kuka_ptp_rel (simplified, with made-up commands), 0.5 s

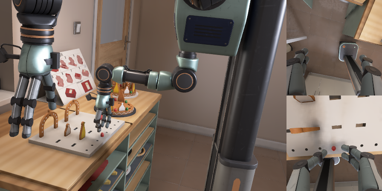R joints -8 2 100 2 -93 103, 375 -248 74, 0 0 -100, -23 -97 0, 36, tips 0 -27 145, 12 26 147, -12 26 147. L joints -33 137 127 -73 37 -47, 387 346 343, 0 0 -100, 0 -100 0, 126, tips 0 75 145, 12 -74 147, -12 -74 147. Torso joints 896. Base. Camera 144 881 573, 6 -96 -29, -99 -9 10

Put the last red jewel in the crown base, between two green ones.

R: PTP_REL {A1 -0.06, A2 -0.65, A3 -0.63, A4 -0.75, A5 0.63, A6 -0.90}
R: GRIP(35.8)
L: PTP_REL {A1 0.04, A2 -0.25, A3 -0.04, A4 -0.13, A5 0.16, A6 -0.05}
